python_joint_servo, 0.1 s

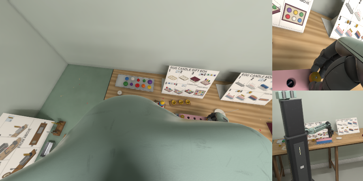R joints 101 25 79 25 -77 -42, 56 -628 901, 0 1 -100, 52 -85 -1, 17, tips 19 38 148, 31 75 149, 8 73 149, -13 49 70. Torso joints 725. Base. Camera 90 -14 1684, 43 -10 -90, -23 -97 0
arm.servo_j([1.764, 0.437, 1.374, 0.431, -1.339, -0.742])
arm.gripper.move(0.017)
arm.move_thumb(0.019, 0.038, 0.148)
arm.move_index(0.031, 0.075, 0.149)
arm.move_middle(0.008, 0.073, 0.149)
arm.move_ring(-0.013, 0.049, 0.070)
torso.move(0.725)
base.move(0.000, 0.000, 0.000)

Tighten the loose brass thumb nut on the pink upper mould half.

arm.servo_j([1.712, 0.373, 1.475, 0.256, -1.255, -0.417])
arm.gripper.move(0.003)
arm.move_thumb(0.023, 0.058, 0.142)
arm.move_index(0.030, 0.068, 0.147)
arm.move_middle(0.008, 0.064, 0.145)
arm.move_ring(-0.013, 0.050, 0.068)
